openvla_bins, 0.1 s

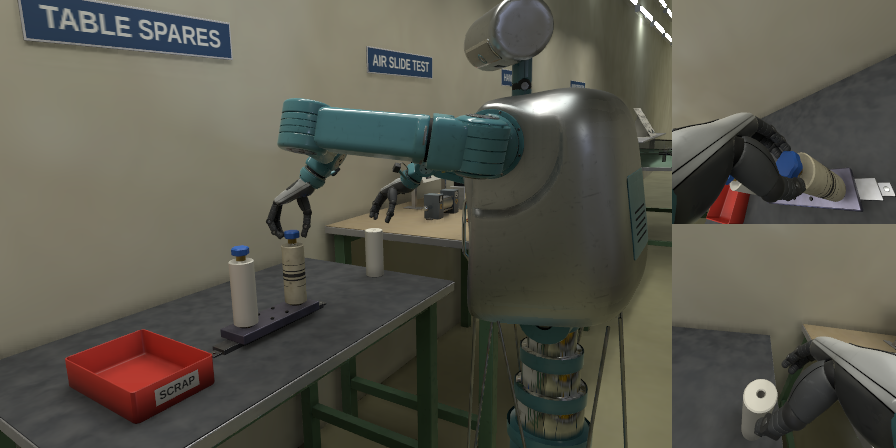R 140 -23 1597, -37 93 0, -39 -15 91, 80, tips 15 -1 124, 21 94 125, 4 94 125. L -109 21 1261, 4 98 19, 99 -2 -13, 42, tips 16 -18 124, 21 -74 125, 4 -75 125. Camera 472, -5 -98 -19

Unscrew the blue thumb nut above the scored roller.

128 128 128 128 128 128 212 128 128 128 128 128 128 128 128 128 128 127 128 131 169 136 124 128 128 128 128 128 128 128 128 128
